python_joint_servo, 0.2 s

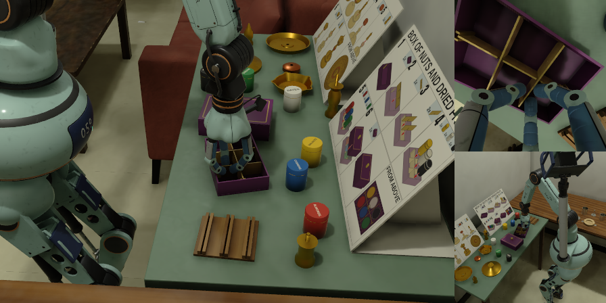R joints 15 37 116 10 21 51, 402 -104 817, -1 3 -100, 27 -96 -3, 12, tips 0 -15 146, 11 7 146, -11 8 146. Torso joints 288. Base. Camera 460 -941 1476, -6 80 -60, 100 7 0
arm.servo_j([0.256, 0.642, 2.028, 0.168, 0.375, 0.884])
arm.gripper.move(0.012)
arm.move_thumb(0.000, -0.015, 0.146)
arm.move_index(0.011, 0.007, 0.146)
arm.move_middle(-0.011, 0.008, 0.146)
torso.move(0.288)
base.move(0.000, 0.000, 0.000)

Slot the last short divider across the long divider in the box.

arm.servo_j([0.256, 0.645, 2.024, 0.171, 0.377, 0.882])
arm.gripper.move(0.026)
arm.move_thumb(0.000, -0.016, 0.147)
arm.move_index(0.023, 0.010, 0.150)
arm.move_middle(-0.021, 0.009, 0.149)
